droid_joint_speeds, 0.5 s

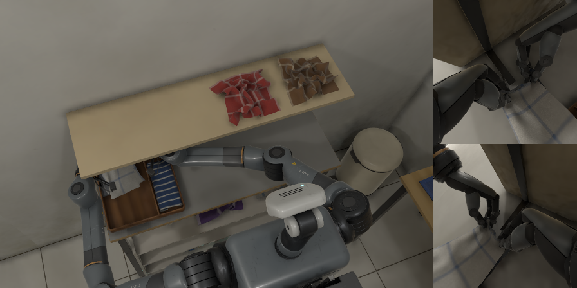R joints 70 -1 -77 48 -36 -22 110, 653 322 176, 54 47 -70, 53 46 71, 0, tips 15 39 125, 24 51 125, 6 52 126, -13 48 121. L joints 4 63 -14 88 -16 13 77, 657 398 174, 68 -23 -69, -66 21 -72, 0, tips 17 -41 122, 24 -56 124, 6 -56 124, -13 -51 121. Torso joints 578. Base. Camera -152 291 1501, 44 -18 -88, -34 -94 3

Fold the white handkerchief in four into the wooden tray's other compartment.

[0.08, -0.06, -0.23, -0.26, -0.34, 0.06, 0.61, 0.99, 0.000, 0.000, 0.000, 0.000, 0.000, 0.000, 0.000, 0.000, 0.000, 0.000, 0.000, 0.000, 0.05, -0.14, -0.03, -0.13, -0.03, 0.05, -0.11, 1.00, 0.000, 0.000, 0.000, 0.000, 0.000, 0.000, 0.000, 0.000, 0.000, 0.000, 0.000, 0.000, 0.000, 0.000, 0.000, 0.000]
